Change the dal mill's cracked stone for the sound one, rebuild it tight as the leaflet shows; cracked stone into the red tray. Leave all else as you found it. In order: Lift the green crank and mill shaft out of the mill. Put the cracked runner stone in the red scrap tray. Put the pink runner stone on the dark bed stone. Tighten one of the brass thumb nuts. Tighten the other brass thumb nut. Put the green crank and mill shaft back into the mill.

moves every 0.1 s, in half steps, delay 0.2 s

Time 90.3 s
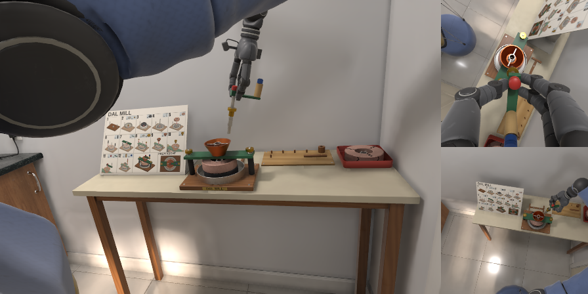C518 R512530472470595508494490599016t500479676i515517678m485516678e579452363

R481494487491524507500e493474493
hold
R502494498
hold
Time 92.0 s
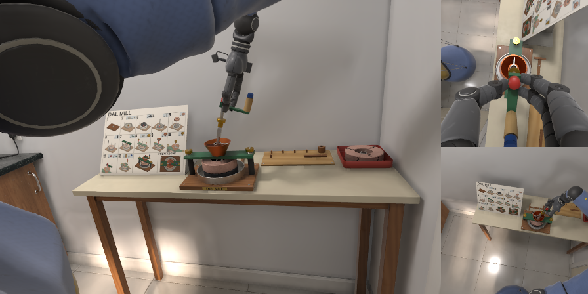C518 R504539468468594510522498597016t500479676i515517678m485516678e580451361

R488510499
R494506498
R498504496
R506502496
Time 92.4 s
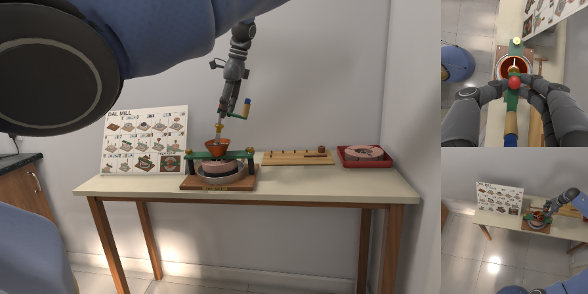C518 R501544469468594510522498597016t500479676i515517678m485516678e580453363

R512498495
R514496495
R510496495
R496496496500500494500
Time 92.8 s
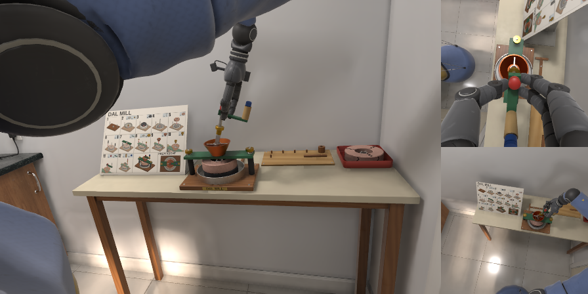C518 R502545469468594510522498597016t500479676i515517678m485516678e580453362

R480496500497500486500
R472496504497500482500e481528558
R476496504497500482500e483544560
R480492500497500482500e481540558
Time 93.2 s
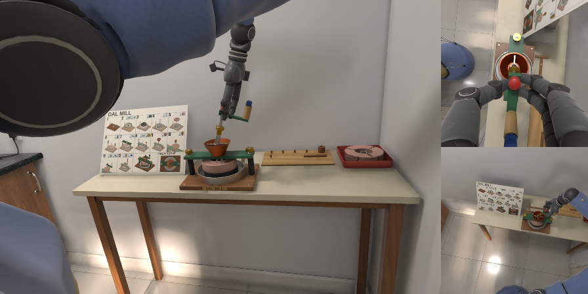C518 R502545469472596509522497597016t500479676i515517678m485516678e578454366

R484492497497500482500e476526554
R488494497497500484500e475502542
R488494499497500488500e475486534
R488492499497500488500e474474528
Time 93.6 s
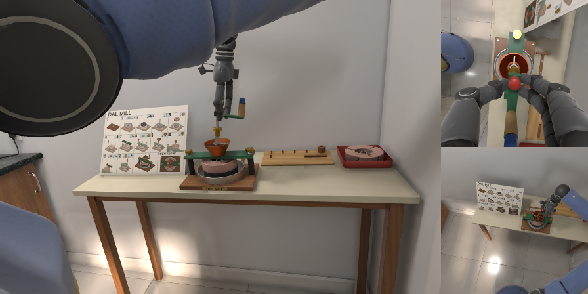C518 R498545470485599506522497597016t500479676i515517678m485516678e575460377

R490494499497500488500e472462524
R490494499497500488500e468454523
R488494499499500492500e473464518
R492494499
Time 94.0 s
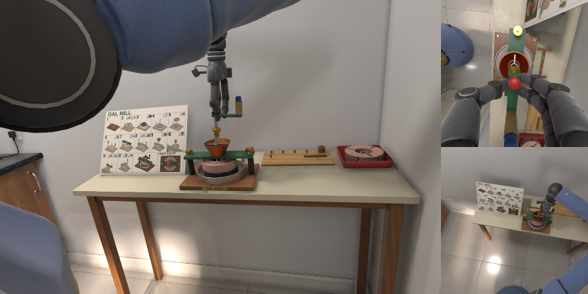C518 R496545470494600504522498598016t500479676i515517678m485516678e569454383

R500494498500500500500
R502494496
hold
hold
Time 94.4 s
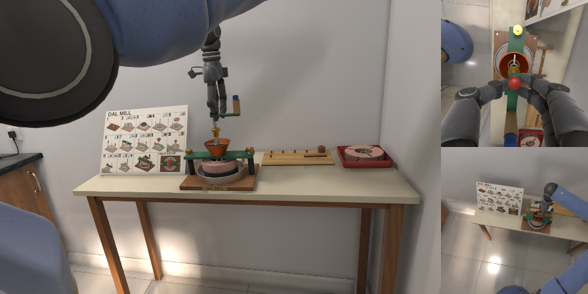C518 R494545471498600503522497598016t500479676i515517678m485516678e565449385

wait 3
R500494496
hold
hold
R498508496e494488500
R496522496502500498500e488474501
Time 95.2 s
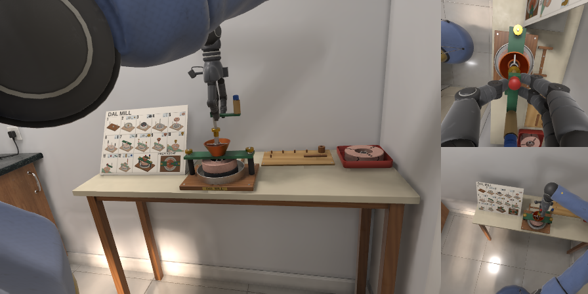C518 R494545470498600503522497598016t500479676i515517678m485516678e565449385

R496524496e486476503
R496520496502500498500e492486503
R498518496e494492502
R500514496e494492502
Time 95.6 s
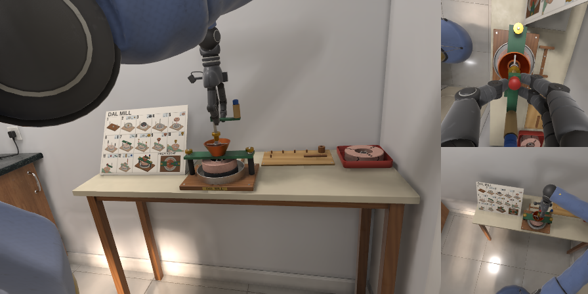C518 R494549470499600503522497598016t500479676i515517678m485516678e563444385

Re498496500
R500496498
hold
hold
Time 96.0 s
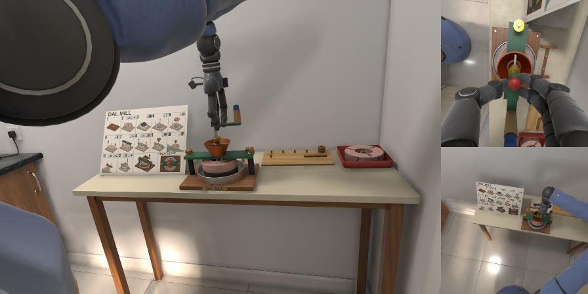C518 R494553470500600504522496598016t500479676i515517678m485516678e561441385

R498502500e493494507
R500510502498500500500e485484509
R500514500e485486509
R500514498498500500500e487490509
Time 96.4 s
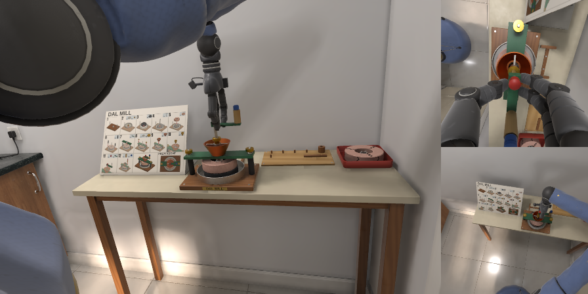C518 R494554471500600504522496598016t500479676i515517678m485516678e561440386

R500508506494500500500e480492520
R503506510490500501500e476496528
R504502502496500504500e502508504
R509498489507500509500e532514469
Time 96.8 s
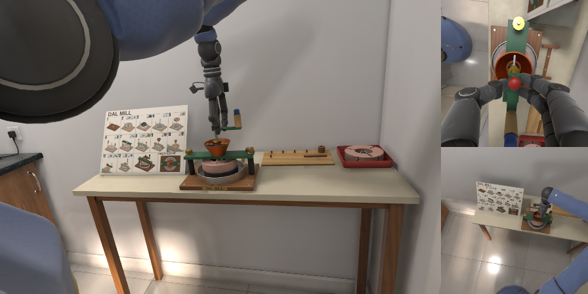C518 R494558472500600501522499598016t500479676i515517678m485516678e557436388

R514496481513500511500e546516450
R508496477515500507500e538510455
R488498473517502493500e512494479
R474498474518502480500e484478505
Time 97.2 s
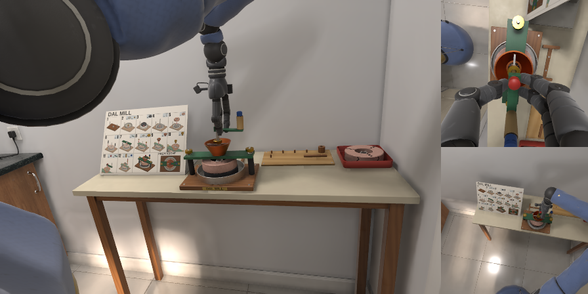C518 R496559471494600503522498598016t500479676i515517678m485516678e561437383

R471496486508500479500
R480498502497500484500
R485498509491502489500
R485498509489502489500
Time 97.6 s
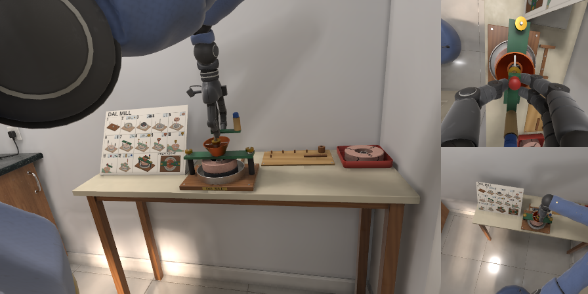C518 R492559467504599514521486597016t500479676i515517678m485516678e559433383

R493498515486500495500
R506496526477500508500
R522496522481500518500
R527496506495500518500e536524479
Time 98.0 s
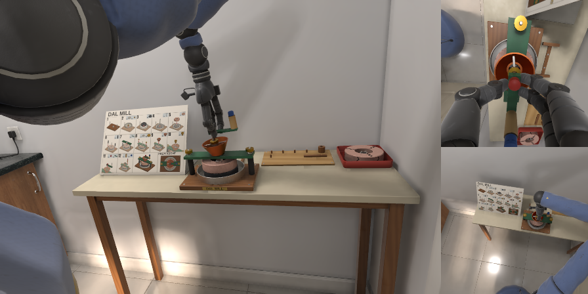C518 R490560470511599505522493597016t500479676i515517678m485516678e547428393

R525496490506500520500e551516456
R514494479513500513500e552514450
R502496470520500502500e546514452
R488496473519502492500e526512476
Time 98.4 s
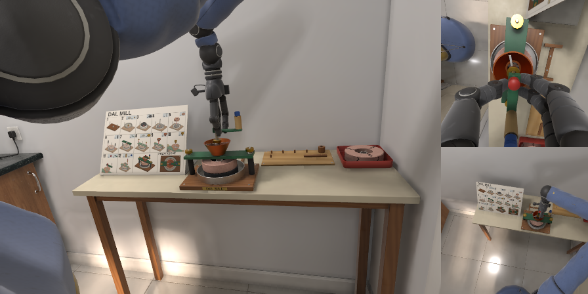C518 R495560473498600498522502598016t500479676i515517678m485516678e553431389

R477494484511502485500e495516518
R476496500499500482500e470512549
R485498513487500487500e454500556
R497496518484500497500
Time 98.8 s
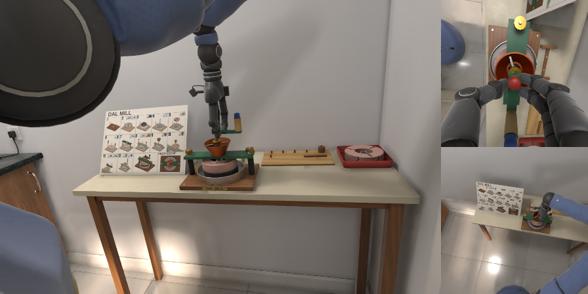C518 R493559469501599510522490597016t500479676i515517678m485516678e558433384

R509494511489500507500
R516496501495500512500
R513498493503500510500
R505500492506500505500t500527487m500476489
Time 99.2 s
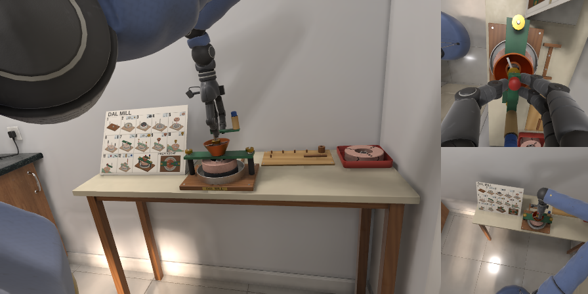C518 R492560472505600501522498598016t500479676i515517678m485516678e553433391

R497500492
hold
R498496498
hold
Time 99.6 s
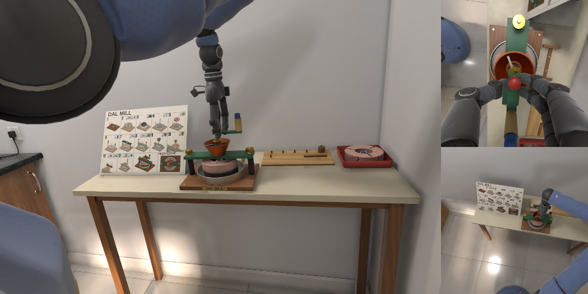C518 R494561471499600503522497598016t500479676i515517678m485516678e558438387

hold
hold
hold
R500504498
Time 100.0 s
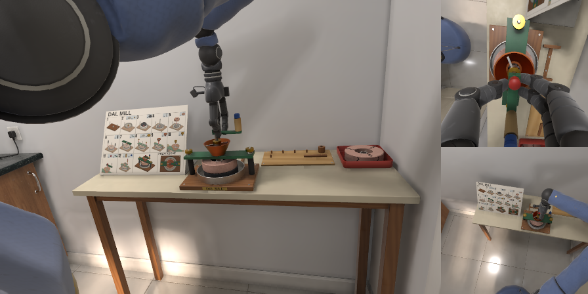C518 R494561471499600503522497598016t500479676i515517678m485516678e558438387

R500512498
R500516496
R498512496
R498506496
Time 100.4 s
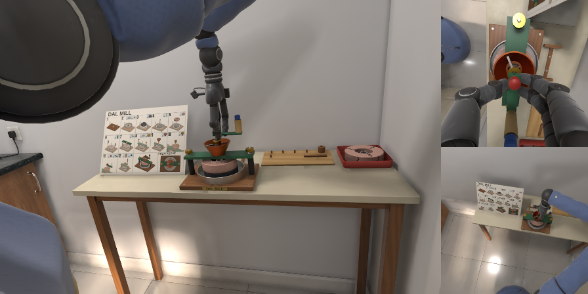C518 R494563471500600503522497598016t500479676i515517678m485516678e559439388

hold
R500496496
hold
R500496498
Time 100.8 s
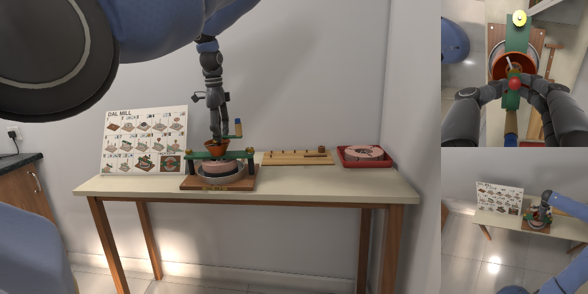C518 R494565471500600503522497598016t500479676i515517678m485516678e559440389

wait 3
Rt500514495i500488496m500487496
Rt500499500i500499500m500499500
Rt500499500i500501500m500501500
Rt500498500i500503500m500503500
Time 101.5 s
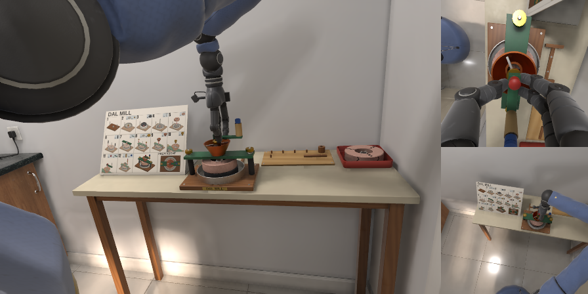C518 R494565471499600503522497598017t500478676i515517678m485517678e559441389

Rt500498499i500504499m500504499
Rt500493500i500509500m500510500
R500498496
Rt500497500
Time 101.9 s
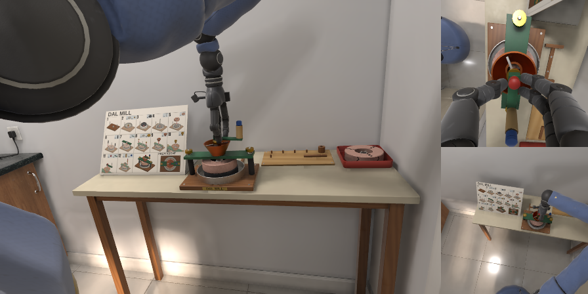C518 R494565471499600503522497598024t500474676i515521677m485520678e559441389

hold
R498496498
R498494498t500500501i500501500
R500490496
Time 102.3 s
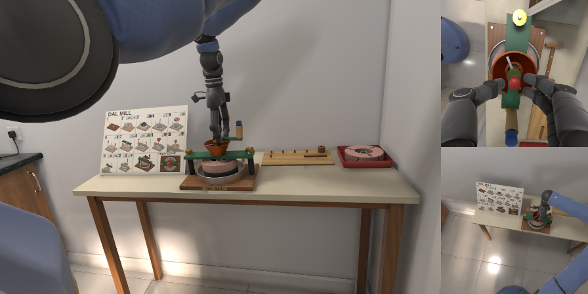C518 R494566471499600503522497598036t500470676i515528678m485528678e559441389

R500482496
R500476496
R498476498
hold
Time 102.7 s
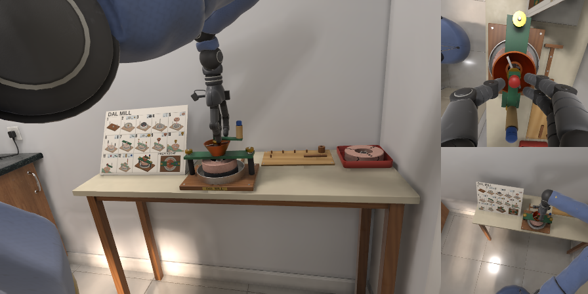C518 R494563471499600503522497598036t500470677i515528678m485528678e559440388

hold
hold
hold
R500478496t500496500i500504500m500504500
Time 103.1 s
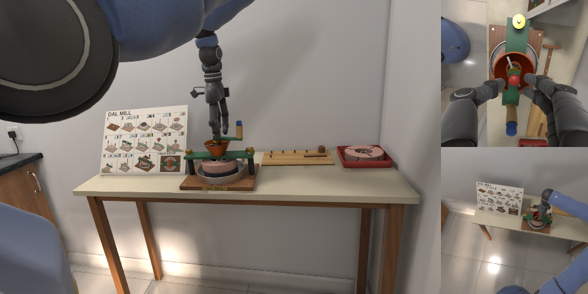C518 R494561471499600503522497598036t500470677i515528678m485528678e559439388

R500456496t500488500i500512500m500512500
R500436494t500480500i500520500m500520500
R497428488t500478500i500523500m500523500
R492422475e496460474
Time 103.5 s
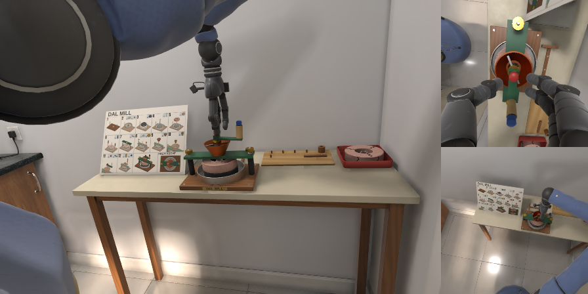C518 R494556471500600503522497598051t500462677i515536678m485536679e558437386

R488422457
R485424443
R483428439i500501500
R486438445e486444457
